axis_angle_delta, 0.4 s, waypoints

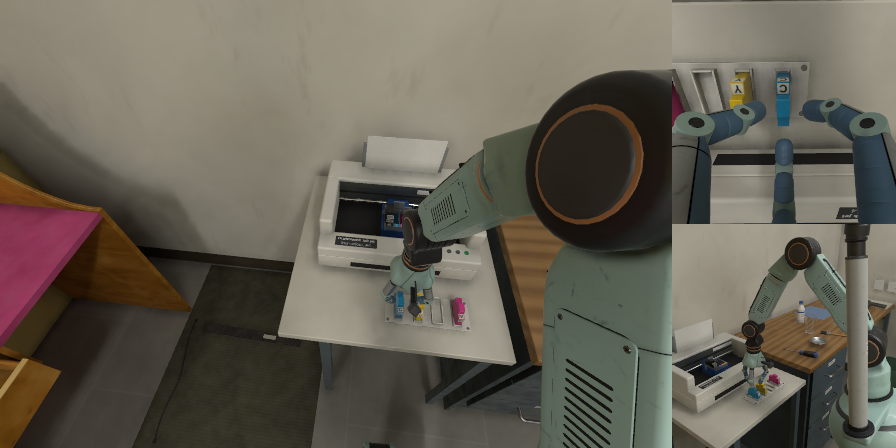R 391 103 84, -1 0 -100, 50 86 0, 38, tips 0 -27 146, 24 14 147, -23 14 147. Base. Camera 49 220 751, 62 8 -78, 13 -99 0

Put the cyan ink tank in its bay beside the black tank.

position: 0.0 0.0 -2.4; rotation: 0.09 -0.46 0.88 0.2; gripper: 2.8; thumb: 0.0 0.4 0.0; index: -0.5 -0.3 0.0; middle: 0.4 -0.3 0.0
